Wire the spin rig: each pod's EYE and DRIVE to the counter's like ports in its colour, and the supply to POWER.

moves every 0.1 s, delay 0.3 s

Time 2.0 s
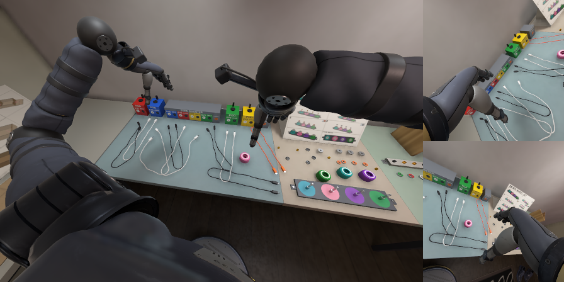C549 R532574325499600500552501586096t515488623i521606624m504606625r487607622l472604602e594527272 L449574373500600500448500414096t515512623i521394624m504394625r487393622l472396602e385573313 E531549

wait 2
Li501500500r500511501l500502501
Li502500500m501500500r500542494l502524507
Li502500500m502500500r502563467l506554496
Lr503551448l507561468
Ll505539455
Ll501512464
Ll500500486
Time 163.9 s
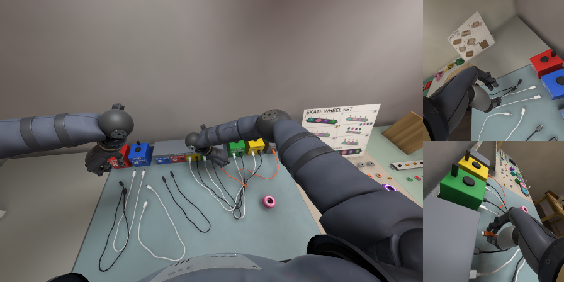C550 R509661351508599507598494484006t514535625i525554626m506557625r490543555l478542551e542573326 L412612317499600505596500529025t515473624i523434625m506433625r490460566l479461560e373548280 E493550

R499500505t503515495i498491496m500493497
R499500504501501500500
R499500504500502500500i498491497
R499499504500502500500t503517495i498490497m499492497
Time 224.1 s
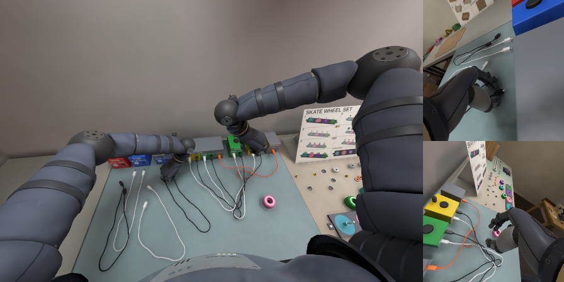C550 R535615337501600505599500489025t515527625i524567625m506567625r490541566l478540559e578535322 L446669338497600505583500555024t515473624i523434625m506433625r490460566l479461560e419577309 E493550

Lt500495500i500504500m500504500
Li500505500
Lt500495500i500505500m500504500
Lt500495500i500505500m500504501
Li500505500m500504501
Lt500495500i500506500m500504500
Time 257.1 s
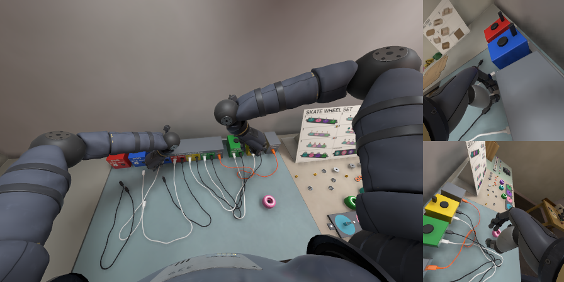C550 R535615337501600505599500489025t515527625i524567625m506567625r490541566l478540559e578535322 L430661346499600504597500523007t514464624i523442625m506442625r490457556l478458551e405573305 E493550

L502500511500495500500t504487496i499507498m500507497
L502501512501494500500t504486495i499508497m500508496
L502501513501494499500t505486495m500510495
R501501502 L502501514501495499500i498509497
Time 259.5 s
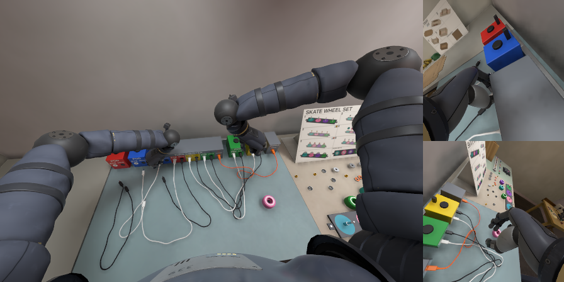C550 R535615337501600505599500489025t515527625i524567625m506567625r490541566l478540559e578535321 L429661350499600505597499523007t511463624i525442625m507440626r490457556l478458551e406573305 E493550

L499500500t501496499i500502500m500502500
L499500502t500501500i500499500m500499500
Lt501502500i501498500m500498500
L499498500t501503500i500496500m500497500
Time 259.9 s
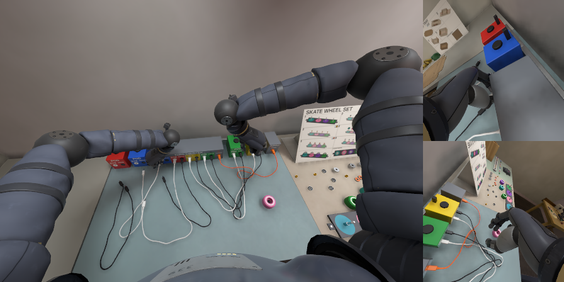C550 R535615337501600505599500489025t515527625i524567625m506567625r490541566l478540559e578535321 L429661350499600505597499523007t511463624i524442625m507440626r490457556l478458551e406573305 E493550

L500491497t501504500i500495500m500496500
L501482492t503508500i500491500m500495500r500502504l501502502
L502476481i500494500r500501503l501503503
L503474471t503504500i500497500m500498499r500502507l500502505
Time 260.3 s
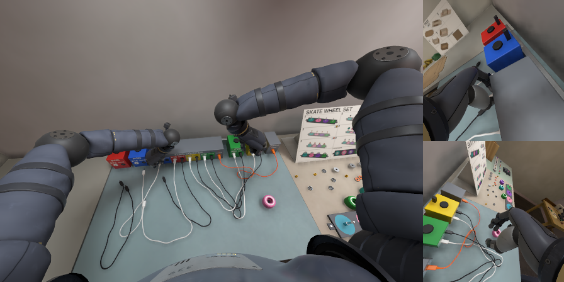C550 R535615337501600505599500489025t515527625i524567625m506567625r490541566l478540559e578535322 L429661350499600505597500523014t511466624i524439625m507437626r490457556l478458551e407573306 E493550

L504478469r500500504
L503485471r500500504l500500503
L502491478499500500500r500500502
L502494486i499500500r500500502l501500502
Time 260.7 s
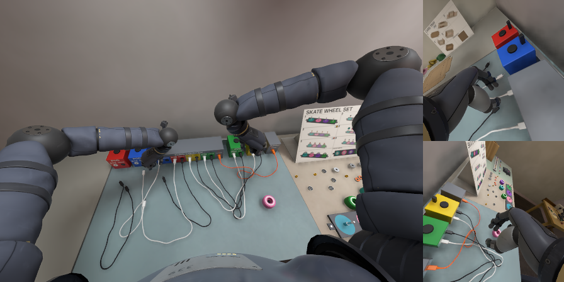C550 R535615337501600505599500489025t515527625i524567625m506567625r490541566l478540559e578535322 L430650341499600505597500523025t514473624i524433625m507433625r490459561l478461555e400567303 E493550

L502497493
L500499497r500500502l500500502
Lr500501501
Lr500501501l500500501
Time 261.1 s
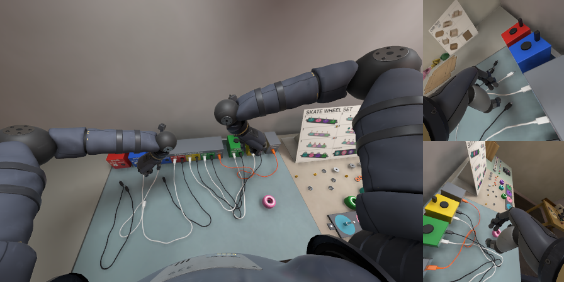C550 R535615337501600505599500489025t515527625i524567625m506567625r490541566l478540559e578535322 L431646332499600505597500523025t514473624i524433625m507433625r490459564l479461558e396564301 E493550

L500500500
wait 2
L489503499
L476506499
L465511499500499500500
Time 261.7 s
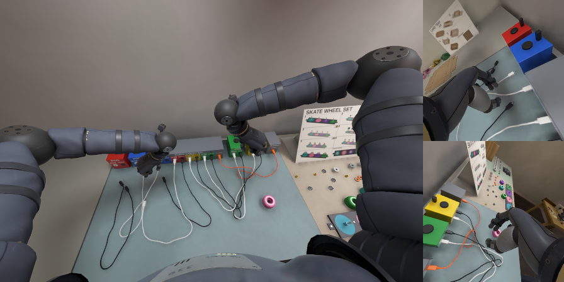C550 R535615337501600505599500489025t515527625i524567625m506567625r490541566l478540559e578535322 L431646332499600504597500523026t514473624i523433625m507433625r490460566l479461560e395564301 E493550

L459516500e480499484
L463521501
L473522504501500500500
L485520504
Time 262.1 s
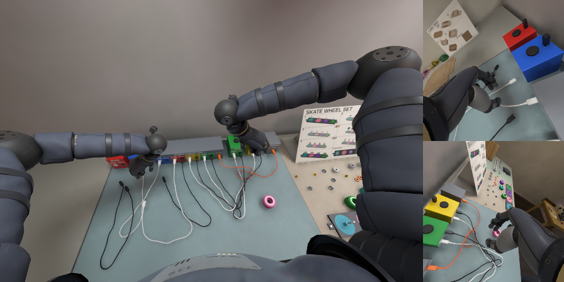C550 R535615337501600505599500489025t515527625i524567625m506567625r490541566l478540559e578535322 L420650332499600504597500524026t514473624i523433625m507433625r490460566l479461560e390564297 E493550

L495515503
L500509502
hold
hold
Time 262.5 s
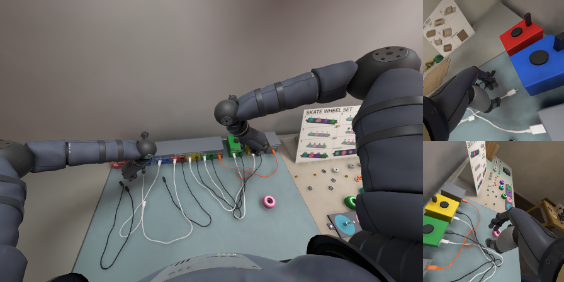C550 R535615337501600505599500489025t515527625i524567625m506567625r490541566l478540559e578535322 L409659333499600505597499524025t514473624i523433625m507433625r490460566l479461560e386567293 E493550

L500500500
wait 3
L499504507502498501500
L498508514504497501500
L499511513504497501500
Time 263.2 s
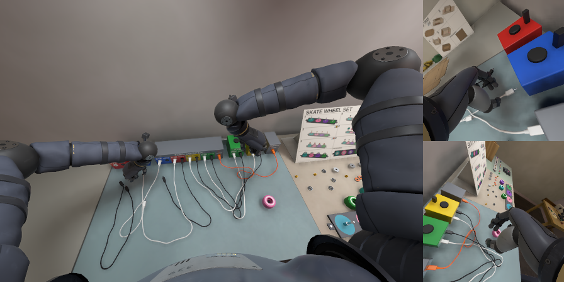C550 R535615337501600505599500489025t515527625i524567625m506567625r490541566l478540559e578535322 L409661334499600505597499524025t514473624i523433625m507433625r490460566l479461560e387568293 E493550

L500513508503498501500
L500513503
L499511501
L500508500
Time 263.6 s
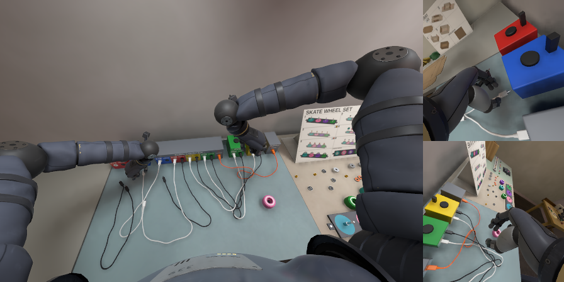C550 R535615337501600505599500489025t515527625i524567625m506567625r490541566l478540559e578535322 L409664338498600509596500527025t514473624i523433625m507433625r490460566l479461560e389571295 E493550

L500505500
L500503499
hold
hold
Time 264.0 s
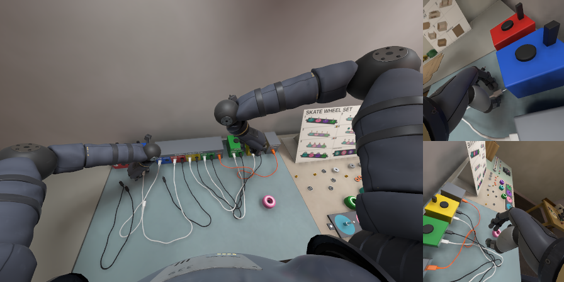C550 R535615337501600505599500489025t515527625i524567625m506567625r490541566l478540559e578535322 L409669339497599511596500528025t514473624i523433625m507433625r490460566l479461560e391574296 E493550

Lt501497501i500505500m500504501
hold
Lt500496500i500505500
L501501500t500495500i500505500m500505500
Lt500495500i500505500m500505500
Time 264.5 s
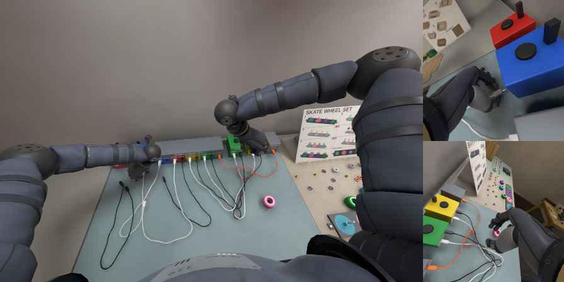C550 R535615337501600505599500489025t515527625i524567625m506567625r490541566l478540559e578535322 L409670339497599511596500528024t515473624i523434625m507434625r490460566l479461560e391574296 E493550

Lt500496500i500505500m500505500
Lt500495500i500505500m500504500
Lt500498499i500501499m499500500
Lt501492497i499503498m499502499r500500499l500500499
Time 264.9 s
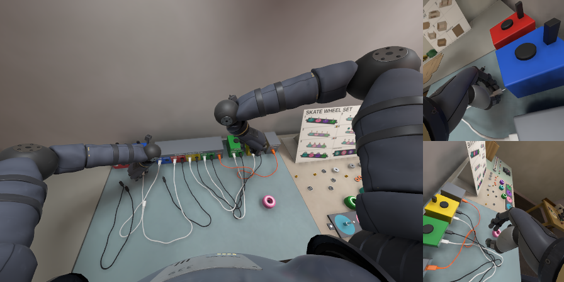C550 R535615337501600505599500489025t515527625i524567625m506567625r490541566l478540559e578535322 L409669339497599511596500528011t515467625i523441626m507440625r490460566l479461560e391574296 E493550

Lt501485494i499506497m499505497r500500497l501500497
Lt502482494i499508497m500507497
Lt502484495r500500497l501499497
Li498509497r500500497l501499497
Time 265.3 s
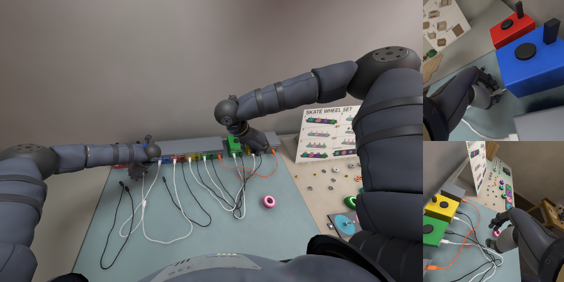C550 R535615337501600505599500489025t515527625i524567625m506567625r490541566l478540559e578535322 L409669339497599511596500528009t515465624i523442625m506441625r490460565l478461559e391574296 E493550

hold
Lt501490497i498506498m499505498r500500497l500500498
Ll500500498
Lt501488496i499507498r500499497l500500498
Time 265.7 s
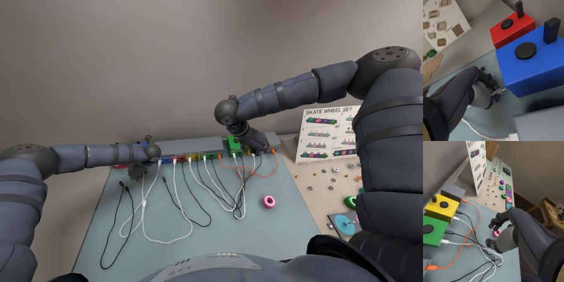C550 R535615337501600505599500489025t515527625i524567625m506567625r490541566l478540559e578535322 L409670339497599511596500528007t515464624i524443625m507441624r490460561l479460555e391574296 E493550

Lt501487496m500506498l500499498
L501499494
L503497484r499499498
L503495477t501489497m500505498l500499499
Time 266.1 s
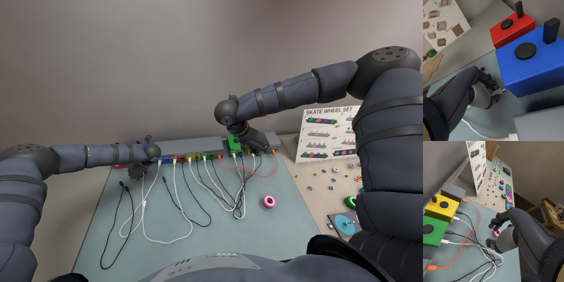C550 R535615337501600505599500489025t515527625i524567625m506567625r490541566l478540559e578535322 L409670339497599511596500528008t515464624i524442625m506441624r490459558l479460553e391574296 E493550

L504492476i498506498
L503488481r500499499
L503484489
L501485495
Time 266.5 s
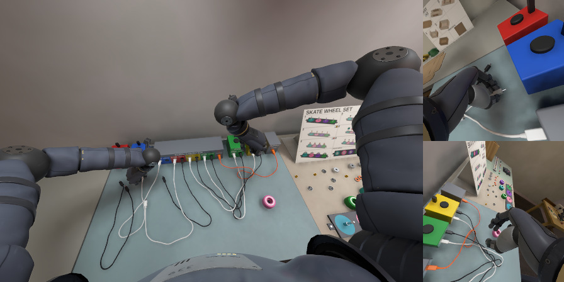C550 R535615337501600505599500489025t515527625i524567625m506567625r490541566l478540559e578535322 L410668332497599511596500528008t515465624i524443625m506441625r490458556l478459551e389573294 E493550

hold
hold
L500500500
hold
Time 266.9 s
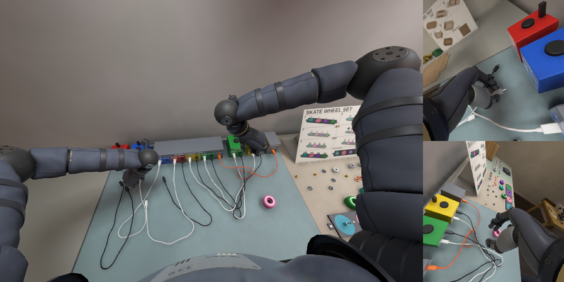C550 R535615337501600505599500489025t515527625i524567625m506567625r490541566l478540559e578535322 L411662327497599511596500528008t515465624i523443625m507441625r490457556l478458551e385570291 E493550

L500494499
L498485498500501500500
L491483493501501500500
L482488485501502499500
L479496483501502499500
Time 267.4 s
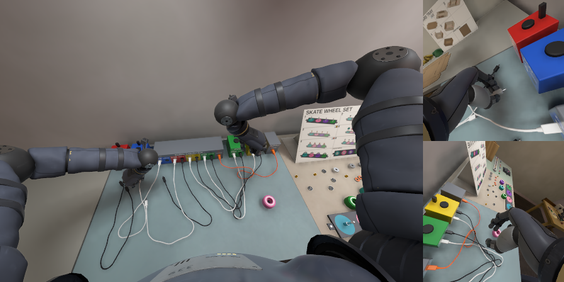C550 R535615337501600505599500489025t515527625i524567625m506567625r490541566l478540559e578535322 L411661327497599511596500528008t515465624i523443625m507441625r490457556l478458551e384569291 E493550

L484502488
L491503493
L497502497
L500501500
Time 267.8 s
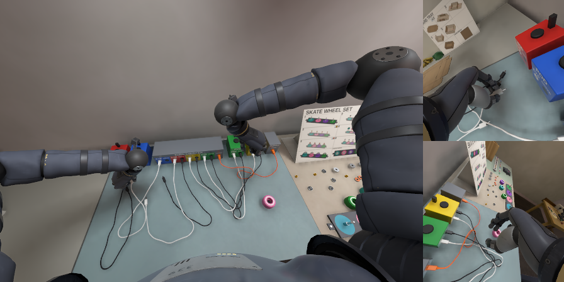C550 R535615337501600505599500489025t515527625i524567625m506567625r490541566l478540559e578535322 L405656323498599512597499526008t515465624i523443625m507441625r490457556l478458551e377565284 E493550

hold
hold
hold
L499502510499501500500e505498507
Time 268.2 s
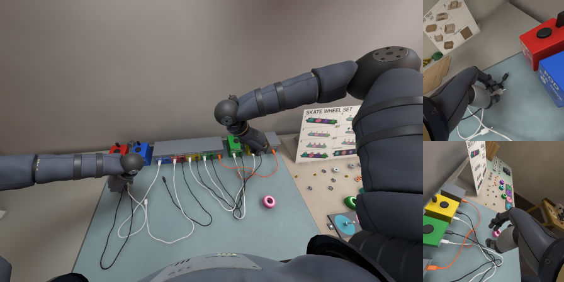C550 R535615337501600505599500489025t515527625i524567625m506567625r490541566l478540559e578535322 L402657320498599512597498525008t515465624i523443625m507441625r490457556l478458551e375565282 E493550

L498505520498502500500
L498505524497501500500
L498506523497501500500
L497506526497502499500
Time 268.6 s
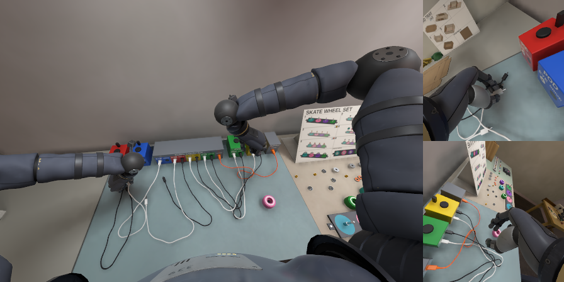C550 R535615337501600505599500489025t515527625i524567625m506567625r490541566l478540559e578535322 L402658322498599512597499525008t515465624i523443625m507441625r490457556l478458551e377565284 E493550

L496506527497502499500
L497504523497501500500
L499502517
L499501512
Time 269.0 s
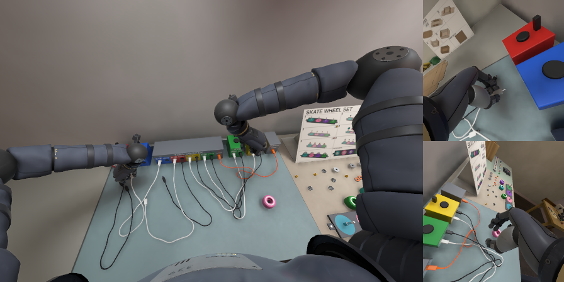C550 R535615337501600505599500489025t515527625i524567625m506567625r490541566l478540559e578535322 L401660333499600507597499523008t515465624i523443625m507441625r490457556l478458551e381566289 E493550

L499500508
L499499505
L500500504
L500500503
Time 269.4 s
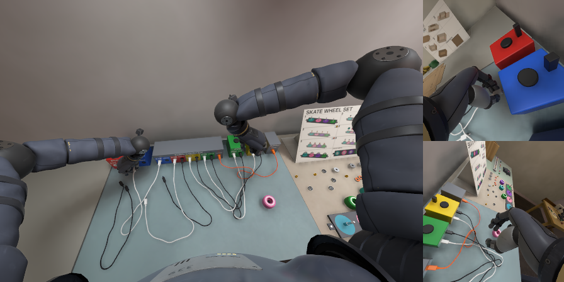C550 R535615337501600505599500489025t515527625i524567625m506567625r490541566l478540559e578535321 L400662341499600504598500522008t515465624i523443625m507441625r490457556l478458551e386568293 E493550

L500500503
L500499505501499500500t502489496m499506497
L500500508501498500500t503487495i499507497
L500500511500496500500t504485495i499508497m499508497
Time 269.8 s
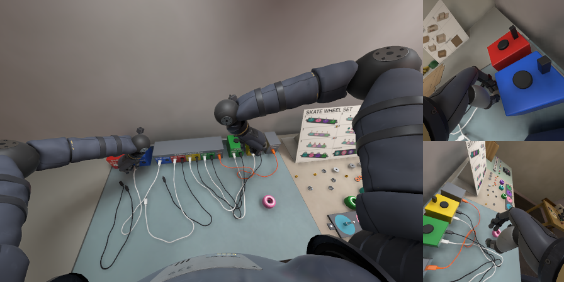C550 R535615337501600505599500489025t515527625i524567625m506567625r490541566l478540559e578535322 L400662343499600504598500522008t514465624i523443625m507441625r490457556l478458551e387568294 E493550

L501501513500494500500t505484495m500507497
L502500514501494500500t507484495
L502501510500495500500t503486495m500509496
L501501509501494500500t501488496i500502500m500511495
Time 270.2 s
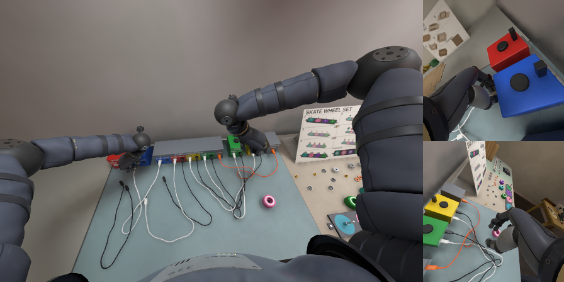C550 R535615337501600505599500489025t515527625i524567625m506567625r490541566l478540559e578535322 L400662345499600504597500525007t512465624i523443625m506442624r490457556l478458551e388569296 E493550

L501502511500494500500t501489496m499512494
L501502512499498500500t502487495i500503499m500509496
R500502504 L501502513499501500500
R500502504 L501501514499498500500
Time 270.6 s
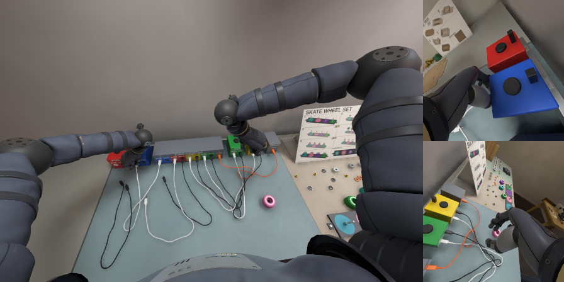C550 R535615337501600506599500489025t515527625i524567625m506567625r490541566l478540559e578535323 L400662349499600505594499533001t515460623i522449623m506440625r490457556l478458551e391570298 E493550

L502500515499494500500
hold
L501500516
L500501516498500501500
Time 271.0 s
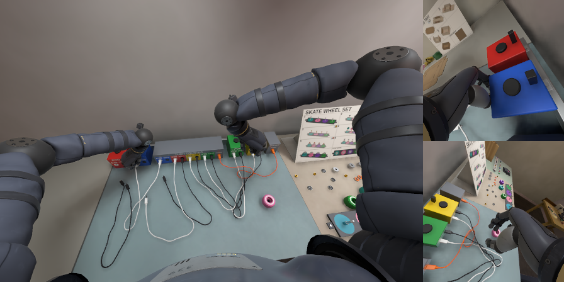C550 R535615337501600506599500489025t515527625i524567625m506567625r490541566l478540559e578535323 L400662350499600506594499535001t513459623i522449624m507439626r490457556l478458551e392571299 E493550

hold
hold
hold
hold
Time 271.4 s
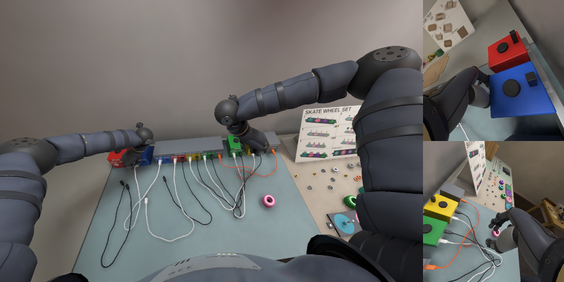C550 R535615337501600506599500489025t515527625i524567625m506567625r490541566l478540559e578535324 L400661350499600506593499537001t512458623i522448624m507437626r490457556l478458551e393571300 E493550

L499501515
L497502515
L495502515
L494502515
L495502515
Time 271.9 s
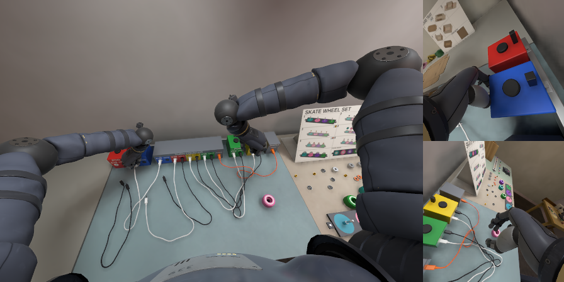C550 R535615337501600506599500489025t515527625i524567625m506567625r490541566l478540559e578535324 L400661350499600505593499537001t512458622i522448624m507437626r490457556l478458551e392571300 E493550

L496501514
L497501511499502500500
L498502506499505500500
L497502501499509501500
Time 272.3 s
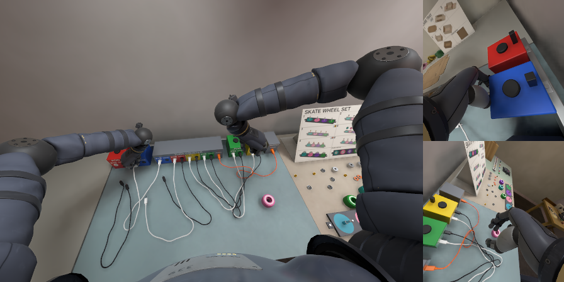C550 R535615337501600506599500489025t515527625i524567625m506567625r490541566l478540559e578535324 L399661350499600505593499537001t512459622i522449623m507437626r490457556l478458551e392571300 E493550

L497501498499512501500
R499501502 L498501497499508500500
L499500497499503500500t499488495
hold
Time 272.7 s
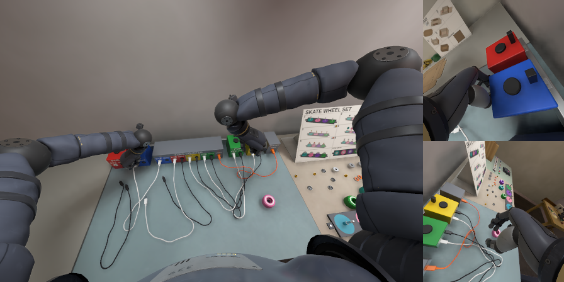C550 R535615337501600505599500489025t515527625i524567625m506567625r490541566l478540559e578535322 L400661348499600506596499529000t515459623i522449623m507438626r490457556l478458551e390569297 E493550

Lt498491496i500499500m499509496
L500500499t497493497m499508497r500499500
hold
hold
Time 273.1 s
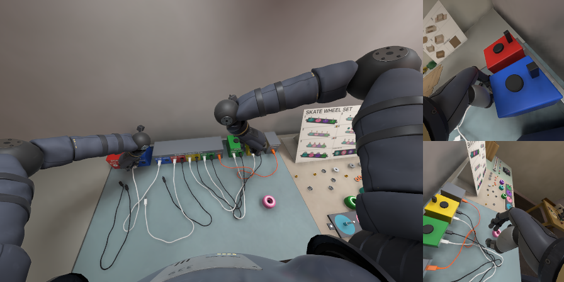C550 R535615337501600505599500489025t515527625i524567625m506567625r490541566l478540559e578535322 L399661346499600505598500522000t517459623i523450623m507439626r490457556l478458551e388568295 E493550

hold
L500500499
L501500498
L501500498t497492497i500501500
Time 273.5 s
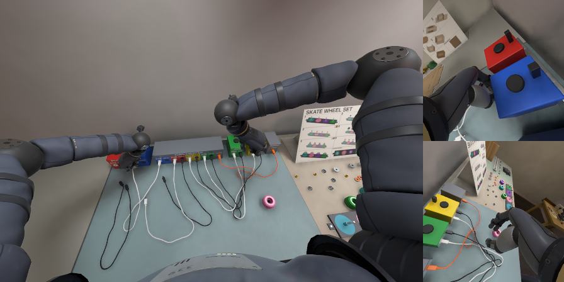C550 R535615337501600505599500489025t515527625i524567625m506567625r490541566l478540559e578535322 L399662346499600505598500522000t515459623i523449623m506439626r490457556l478458551e388568295 E493550

Lt497491497
Lm500509497
Li500502499
Lt498490496m500510496
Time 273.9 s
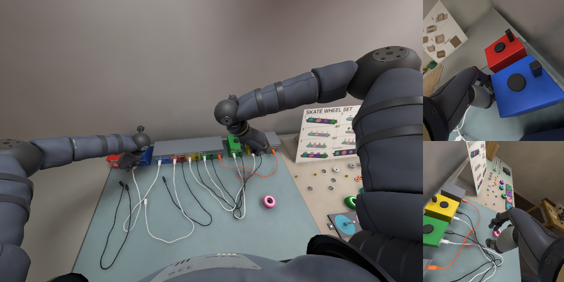C550 R535615337501600505599500489025t515527625i524567625m506567625r490541566l478540559e578535322 L399662346499600505598500522001t515459623i523449623m506439626r490457556l478458551e388568294 E493550

Lt498489496
L500500498i499502500
L501500493
L501499486t498488495m499511495
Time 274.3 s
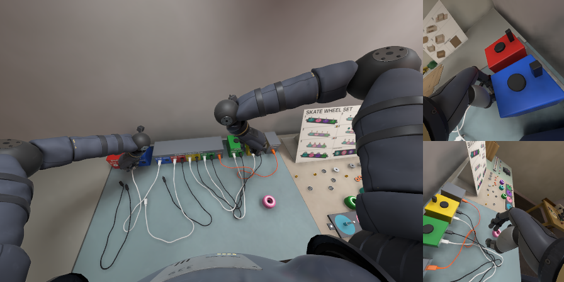C550 R535615337501600505599500489025t515527625i524567625m506567625r490541566l478540559e578535322 L399662346499600505598500522000t514460623i523450623m507439627r490457556l478458551e388568294 E493550

L502497478t499487495i499503499
L503496472501500500500
L503495470504500500500e485491487
L503493470505500500500e485491486
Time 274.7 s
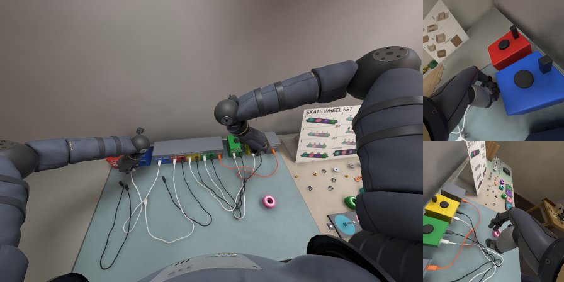C550 R535615337501600505599500489025t515527625i524567625m506567625r490541566l478540559e578535322 L400661341499600505598500522000t514460623i522450624m507439626r490457556l478458551e386568293 E493550

L503493473505500501500e486496485
L503494477504500501500e489498487
L502496484503500500500
L502498490
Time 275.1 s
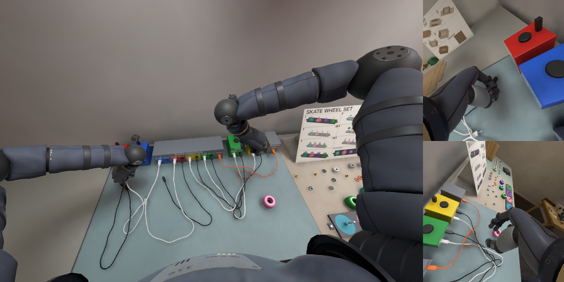C550 R535615337501600505599500489025t515527625i524567625m506567625r490541566l478540559e578535322 L401658329499599511598499521000t514459623i522451623m507439626r490457556l478458551e380564287 E493550

L501499494
hold
hold
hold
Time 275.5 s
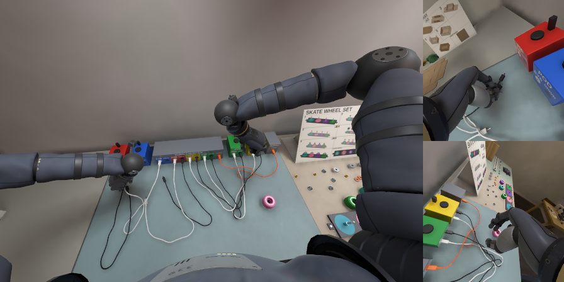C550 R535615337501600505599500489025t515527625i524567625m506567625r490541566l478540559e578535322 L402657323499599515598498521000t514459623i522451623m507439626r490457556l478458551e376564283 E493550

hold
L502501506500499500500
L504503514499498500500
L507504521497498500500
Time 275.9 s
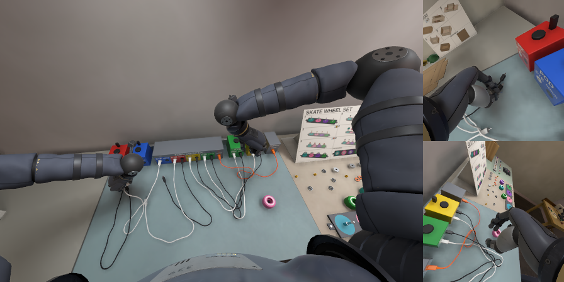C550 R535615337501600505599500489025t515527625i524567625m506567625r490541566l478540559e578535322 L402657322499599514598498521000t514459623i522451623m507439626r490457556l478458551e376564282 E493550

L509506525496497500500
L509509526496497499500
L508513523497497499500
L506517515497497500500
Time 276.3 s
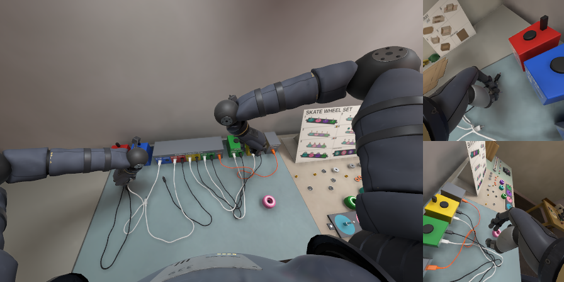C550 R535615337501600505599500489025t515527625i524567625m506567625r490541566l478540559e578535322 L404659329498599511597499524000t514459623i522451623m507439626r490457556l478458551e379565287 E493550

L503519508498497500500
L501516503499498499500
L500511500
L500510500499500500500m499513494
